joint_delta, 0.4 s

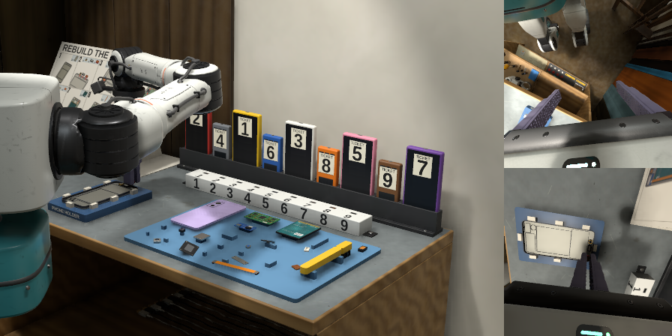R joints 94 28 -95 63 -86 89 -15, 591 -210 49, 1 0 -100, 77 -64 1, 7. L joints 116 45 -88 121 -64 97 -102, 337 159 181, 0 0 -100, 0 100 0, 128. Torso joints 264. Camera -1168 -424 639, 95 -3 -31, -3 -100 1

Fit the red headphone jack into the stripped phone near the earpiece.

R491500498501496491501499
